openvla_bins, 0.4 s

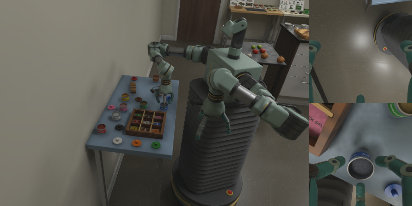R 63 1 1510, -4 82 57, 6 -57 82, 60, tips 0 -38 147, 33 19 147, -33 19 147. L 233 106 998, -4 82 57, -29 -55 78, 142, tips 0 82 147, 71 -41 147, -71 -41 147. Base. Camera 908, 4 -82 -57

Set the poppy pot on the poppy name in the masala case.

128 130 130 128 128 128 109 128 128 128 128 128 128 128 128 128 128 128 128 128 128 128 255 128 128 128 128 128 128 128 128 128 128 128 128
